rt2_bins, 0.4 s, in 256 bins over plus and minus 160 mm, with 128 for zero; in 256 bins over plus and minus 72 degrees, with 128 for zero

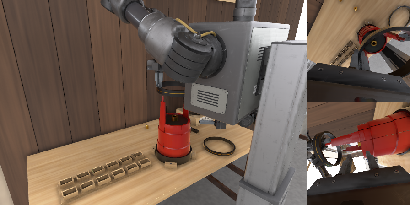R 243 -135 223, 71 70 0, 0 0 -100, 42. L 427 -7 384, 0 0 -100, -94 -33 0, 6. Base. Camera -227 657 631, 68 -65 -35, -69 -72 0

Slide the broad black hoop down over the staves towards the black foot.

0 128 128 128 128 128 128 158 127 128 121 128 128 128 254 128 128 128
